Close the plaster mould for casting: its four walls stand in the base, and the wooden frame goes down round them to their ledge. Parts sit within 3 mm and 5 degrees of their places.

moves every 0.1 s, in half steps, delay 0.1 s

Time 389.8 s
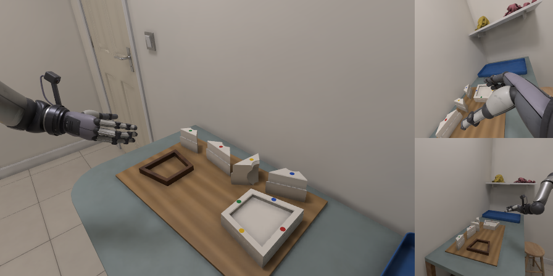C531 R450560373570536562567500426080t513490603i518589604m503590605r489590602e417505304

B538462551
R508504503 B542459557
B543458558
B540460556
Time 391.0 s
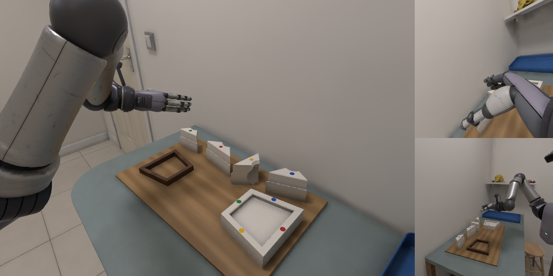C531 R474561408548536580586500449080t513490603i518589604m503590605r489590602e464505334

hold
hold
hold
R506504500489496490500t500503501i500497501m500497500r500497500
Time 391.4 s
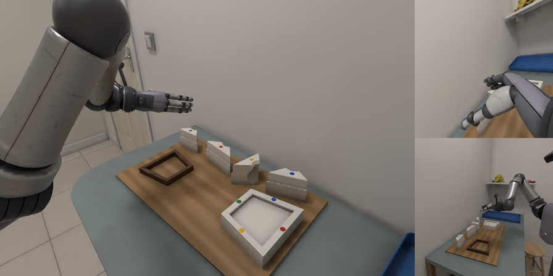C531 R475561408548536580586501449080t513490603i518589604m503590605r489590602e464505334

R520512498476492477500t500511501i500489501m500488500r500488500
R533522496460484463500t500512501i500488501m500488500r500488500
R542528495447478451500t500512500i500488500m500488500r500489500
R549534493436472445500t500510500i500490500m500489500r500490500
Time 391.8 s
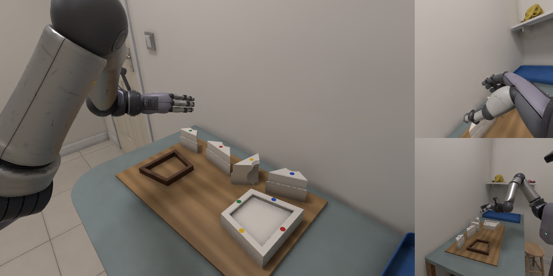C531 R479564408548541577587482455065t513500605i518578606m503579605r490579602e463505335

R553536494431470441500t500503500i500499500m500498500r500494500
R555536493429466442500t500509500i500495500m500496500r500495500
R555538493429464442500t500501500i500501500m500499500
R556538491427462446500t500507500i500496500m500497500
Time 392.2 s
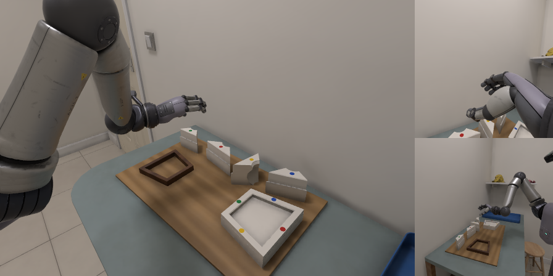C531 R488570407551552569580442484051t513508605i518572606m503573605r490571602e460503338

R556538491427460448500t500500499i500498500m500498500
R558538492426456450500t500505500
R556538491426454452500t500498500m500499500
R556538491425452454500
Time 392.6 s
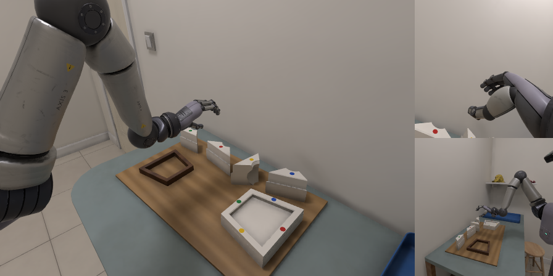C531 R498577406553562557558424529046t513512604i518569606m503570605r490570602e456502340

R555540493424450457500
R555538493423448459500
R556538491422448463500
R556538491423446466500
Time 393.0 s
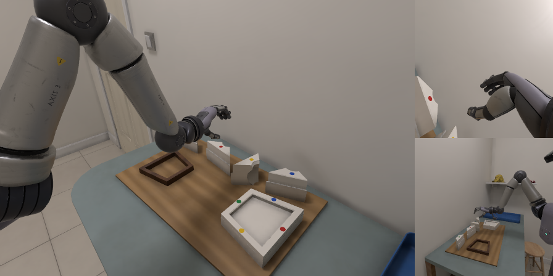C531 R507584404555570545525435571048t513509605i518569606m503570605r490570602e454502343

R554540491422444468500
R554540491423442472500
R554540491422442474500
R556538489424442476500e529528514
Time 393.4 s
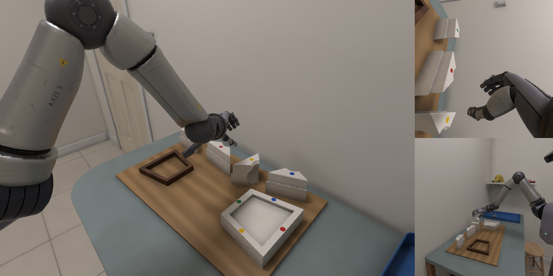C531 R516590403556577531489470595048t513509605i518569606m503570605r490570602e456504345

R556536489425444479500e518536542
R550534489432450483500
R541532491439456488500
R528530492454466493500
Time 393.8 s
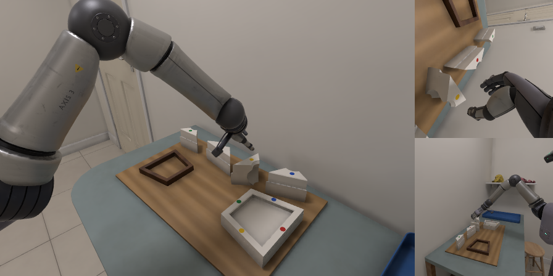C531 R525596401558579517459511591048t513509605i518569606m503570605r490570602e460509349

R516528495468476495500
R508520496
R503510499492494499500
hold
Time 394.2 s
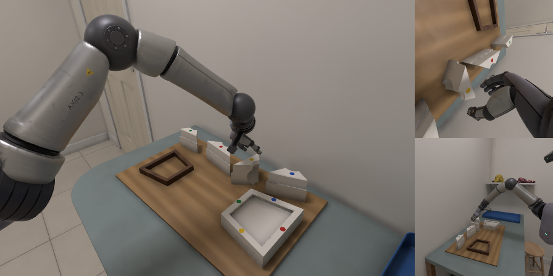C531 R529601400559580510448527581048t513509605i518569606m503570605r490570602e460515358

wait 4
R496498499
R496496501
R496496501
hold
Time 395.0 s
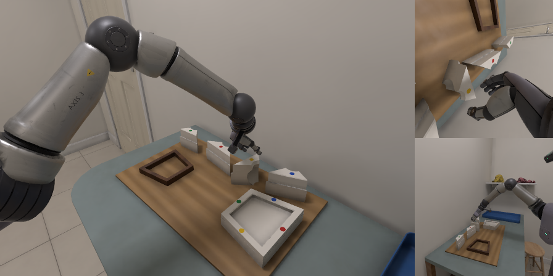C531 R529601400558581510448528581048t513509605i518569606m503570605r490570602e460516358

hold
R498524499
R498550499
R500564500
R500558500
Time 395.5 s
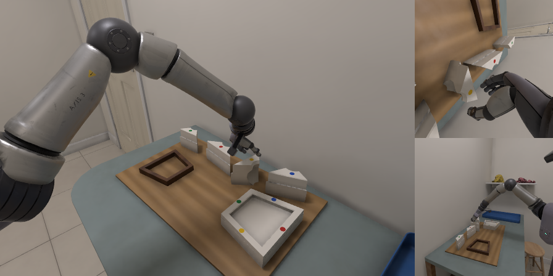C531 R528604400558581510448528581048t513509605i518569606m503570605r490570602e461517359

R498538499
R496520499
hold
hold
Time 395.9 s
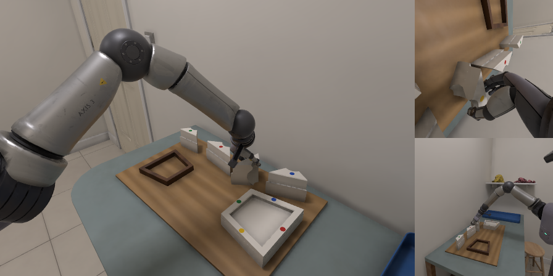C531 R529612400558581510448528581048t513509605i518569606m503570605r490570602e464521359

hold
R498500499t500504500i500496500m500496500r500496500
Rt500512500i500489500m500488500r500488500
R498500499501502498500i500488500m500488500r500488500
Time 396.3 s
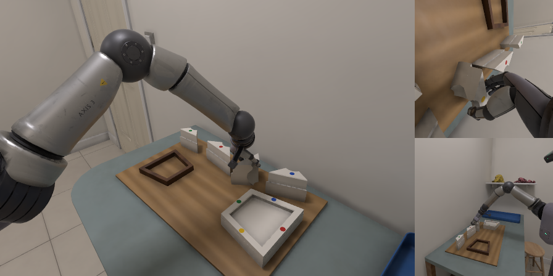C531 R529612400558581510448528581044t513511605i518567606m503568605r490569602e464521359

Rt500511500i500488500m500487500r500488500
Rt500501500i500499500m500494500r500494500
R498498499500500500500t501504499i500496499m500500499r500495500
Rt501512497i500494498m500500498
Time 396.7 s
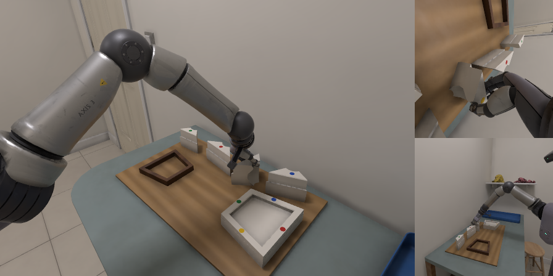C531 R529613400559580510449528581030t512516605i518560606m503557606r490556602e464521359

Rt502519495i500490497m500498498
R498490499t501519495i500490497m500496498r500497499
R497480501i499488497m500495499r500496499
R497466501
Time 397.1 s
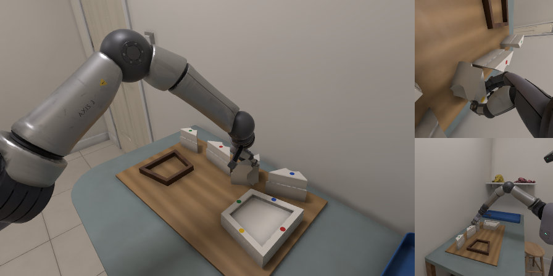C531 R529612400559580510448528581028t513518604i518560606m503558605r489555603e464521359

R497456501
R496462499
hold
hold
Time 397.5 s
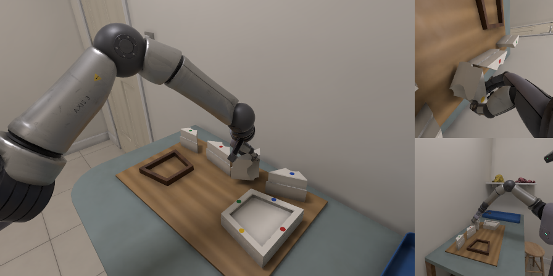C531 R529607400559580510448528581027t514518604i517560606m503557605r489554602e462519359

R498494499
hold
hold
R496486488497490503500t499517496r501496499
R494478475493478508500
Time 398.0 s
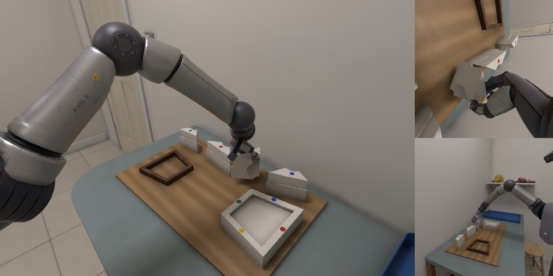C531 R529606400559580510448528581027t514518604i517560606m503557605r489554602e462518359

R494470456490462511500
R491468440488450517500e525496468
R489468427488440517500
R489470420488434517500
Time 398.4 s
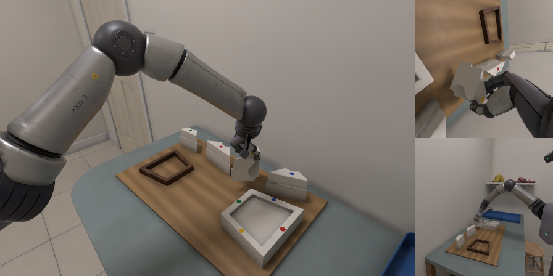C531 R528602394550585517431528566027t513518604i517559606m503557605r490554602e463518357

R488472418490430516500t498518495m500497499
R488476416493428515500
R486478415496426511500
R486482415499426510500
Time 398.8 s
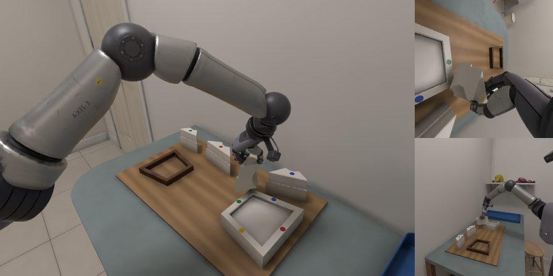C531 R526599381534590529409523533027t513518604i517559606m503557605r490554603e469518350

R484484416502426507500
R484486416507426504500
R484488416509426503500e516508478
R484488416513428500500e510508491
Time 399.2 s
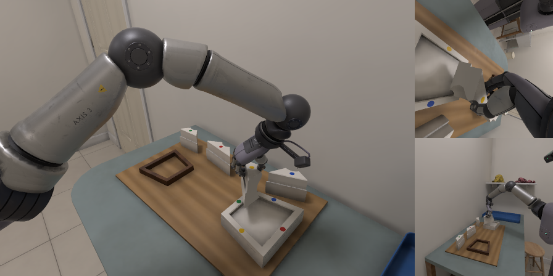C531 R524596368515590541402520493027t513518604i517559606m503557605r490554603e473520345

R483492418515428499500e505506497
R482494422518432498500e501502503
R481498430520440496500e501502504
R484502440518450496500e501504504
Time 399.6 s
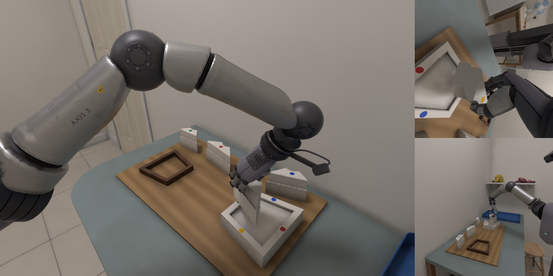C531 R521595355497586551412523458027t513518604i517559606m503557605r490554603e474520344

R489512458514464496500e501506503
R492520474509476497500
R496518486
hold
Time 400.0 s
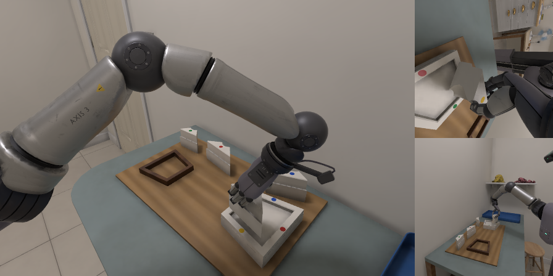C531 R519598348488581557423528443027t513518604i517559606m503557605r490554603e475521344

hold
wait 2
R497500501
R499504502
R499506502500502500500
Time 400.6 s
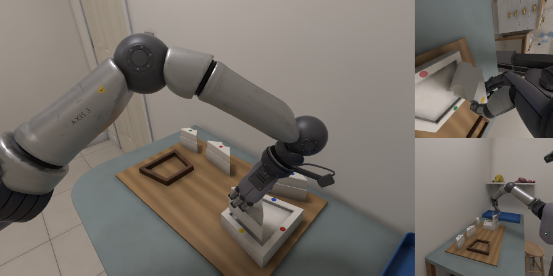C531 R519599348487581557423529442027t513518604i517559606m503557605r490554603e475522344

R500508500
R498510499
R498510499t498518495i501489497m501497499r500496498
R497510501
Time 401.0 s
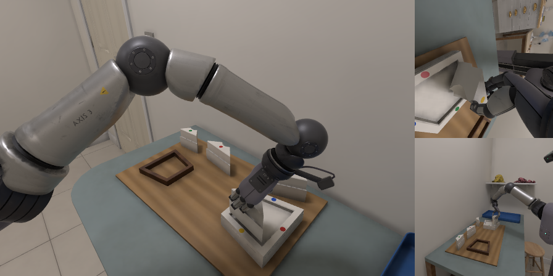C531 R520600348488581557423528443027t513518604i517559606m503557605r490554603e476523344

R498510499e504512508
R498512499e504516514
R498512499e503516516
R498510499e502514513
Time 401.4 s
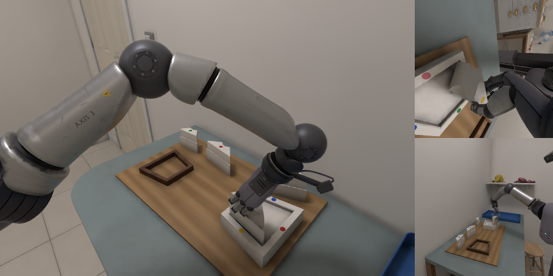C531 R520603348488581557423528443028t512518604i518559605m504558605r489554602e476524345

R497510501
R496508499
hold
hold
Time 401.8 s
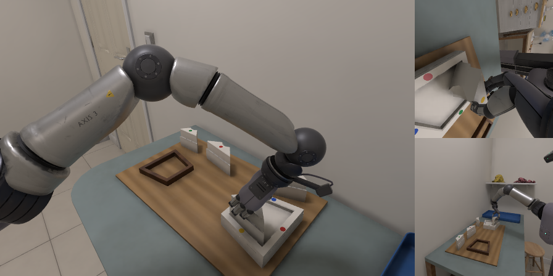C531 R520605348488581557423528443028t512518604i518559605m504558605r489554602e477526347

hold
Rt500509498i500495499m500499500r500498499
Rt501500500i500501500m500500501r500500501
Rt500499500i500502500m500502500r500502500
Rt500498500i500503500m500503500r500503500
Rt500497500i500504500m500504500r500504500
R497494501t500493500i500508500m500509500r500512500
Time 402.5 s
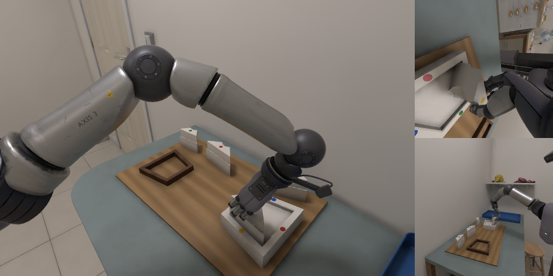C531 R519605348488581557423528443032t512515604i518561605m504559605r489556602e477526347

R497474501t501492500i500508500m500509500r500513500
R497446501t501495500i499506500
R497414508503500499500t501499500
R497394520504502499500
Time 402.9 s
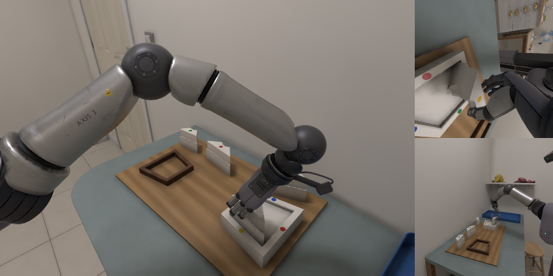C531 R520602348488581557423528443048t512508605i518569605m504568605r489568602e476525347

R494402551509504497500
R491422583515504492500
R487450614516504491500
R485474632516504489500
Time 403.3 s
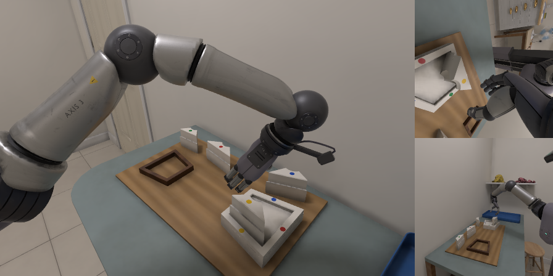C531 R519587355490579561423532446048t513509604i518570605m504569605r489570602e471518347

R482494642512506489500
R479506645508506490500
R476514648501506490500
R471520649493506489500
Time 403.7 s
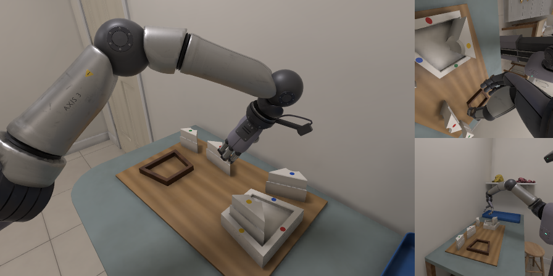C531 R517584377497575566423541450048t513509605i518570605m504569605r489570602e465517354

R469522648487506489500
R468524645478504490500
R468524639472504490500
R467528630469504492500
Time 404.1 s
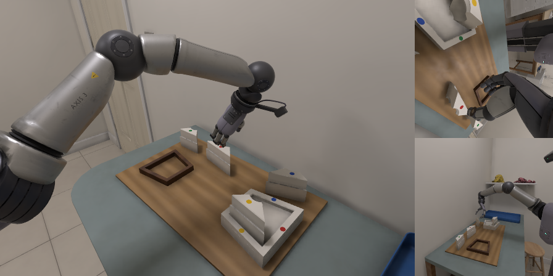C531 R513588401503579561424542450048t513509605i518570605m504569605r489570602e460523365

R471538604473504493500
R475548574479504495500
R484552541
R492548518494502498500
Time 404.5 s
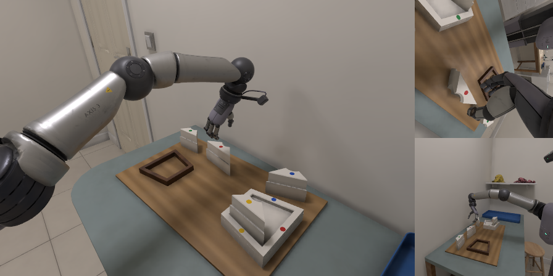C531 R508594418507588548425536445048t513509605i518570605m504569605r489570602e460537372

R496534505498500499500
hold
hold
hold
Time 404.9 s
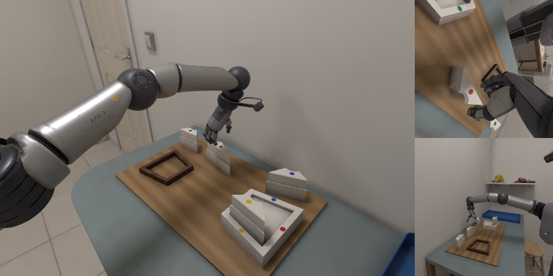C531 R507601421508589545425535444048t513509605i518570605m504569605r489570602e461542374

hold
R496514499
R496532499
R496548499
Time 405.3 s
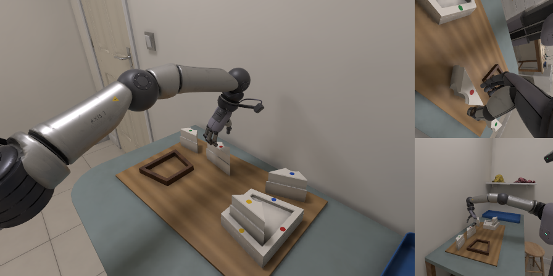C531 R507602421508589545425535444048t513509605i518570605m504569605r489570602e461542374

R498552499
R498546499
R498536499
R498522499
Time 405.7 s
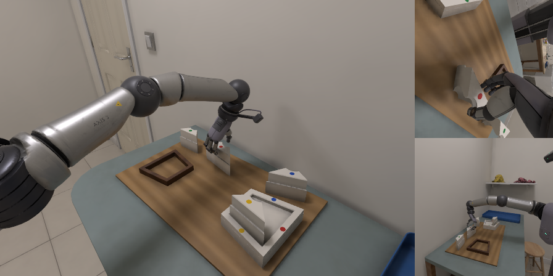C531 R507610421508589545425535444048t513509605i518570605m504569605r489570602e461546374

hold
hold
R496498499
hold
hold
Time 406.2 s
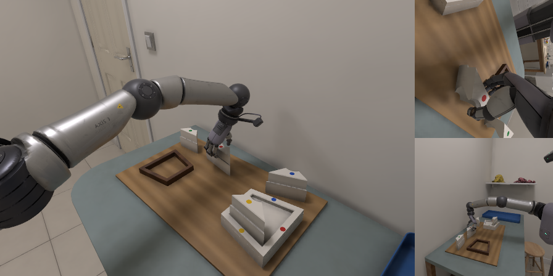C531 R507613421508589545425535444048t513509605i518570605m504569605r489570602e462548375

hold
R498498499t500509500i500492500m500492500r500492500
Rt500513500i500488500m500488500r500488500
Rt500512500i500488500m500488500r500488500
Rt500511500i500492500r500490500
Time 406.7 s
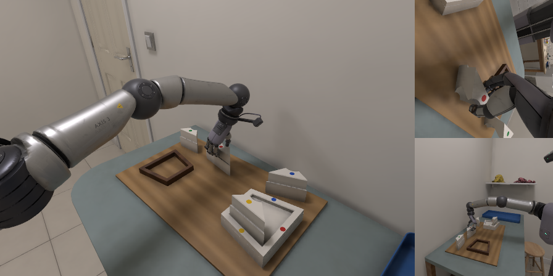C531 R507613421508589545425535444032t513517605i518562606m504561605r489562602e462548375

Rt500502499i500498499m500501499r500497500
Rt501509497i500496498m500501498
Rt502516495i500492497m500499498
Rt501515496
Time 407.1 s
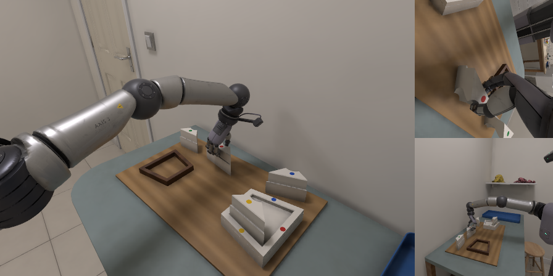C531 R508613421508589545425535444029t513519604i518560605m504560604r489557602e462548375

R496490499t501515496i500489498m500495499r500496499
R496480499
R498466499i499489498
R498456499
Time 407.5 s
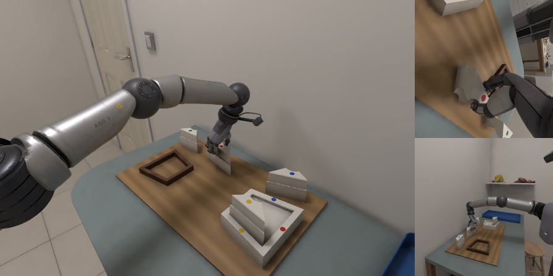C531 R507612421508589545425535444027t513520604i518560605m504559604r489556602e461547375

R496462499
hold
R496488499
hold
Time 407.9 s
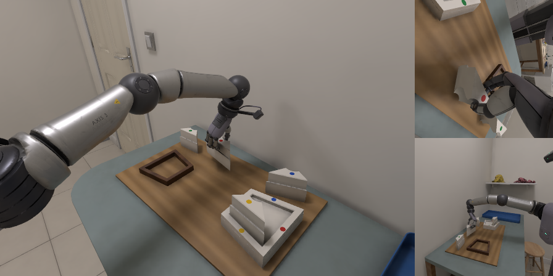C531 R507607421508589545425535444027t513520604i517560605m504559604r489556602e461544374

hold
R503482486496492499500
R510470470492482497500
R520456446489466496500
R527450425485452495500
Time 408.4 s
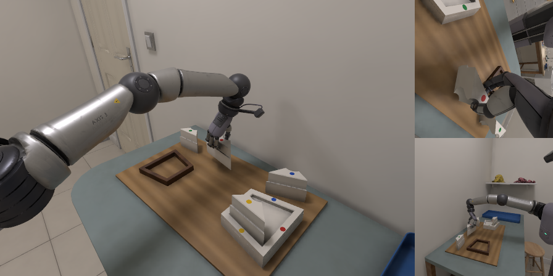C531 R508605419507590544427535441027t513520604i517560605m504559604r489556602e461544374

R534444412483442494500
R534442404483438494500e500462487
R537442403484436497500t499515496r501497499e497460484
R538440401486434497500
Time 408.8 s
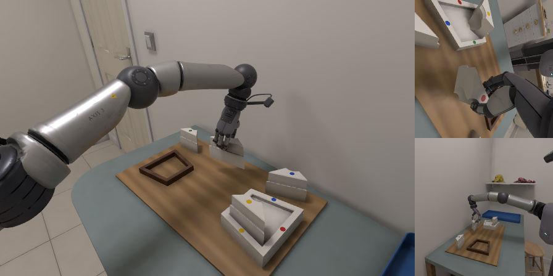C531 R513597406498593537448531420027t513520604i517560605m504559604r489556602e461539372

R538442401488434498500e487464494
R538442401489432501500e484472499
R536442400491432503500e482482504
R538442401492432504500e483490507
